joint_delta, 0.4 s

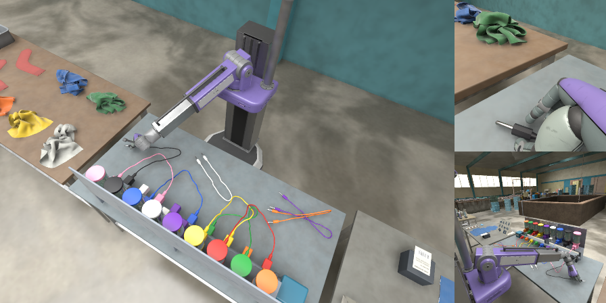R joints 17 72 214 -46 -79 156, 660 -355 21, 34 -44 -83, -85 -53 -7, 9, tips 15 28 122, 15 67 123, 6 36 87, -9 32 78, -18 32 70. Torso joints 704. Base. Camera 1140 566 1309, -50 -26 -83, -54 84 6

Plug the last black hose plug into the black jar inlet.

R501494505497502506499t500502500i500498499m500500500r500500499l500500500 B500500500
